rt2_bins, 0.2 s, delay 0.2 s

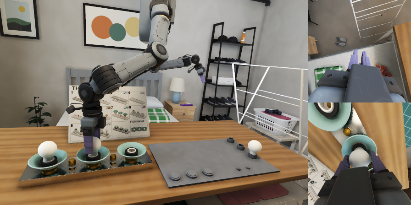R -147 -703 104, 0 0 -100, 5 -100 0, 64. L 438 301 271, 48 13 -87, -4 -98 -17, 14. Base. Camera 105 -1280 446, -6 97 -26, 99 8 8

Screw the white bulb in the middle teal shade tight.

0 128 128 128 128 128 209 81 128 128 128 128 128 128 217 128 128 128
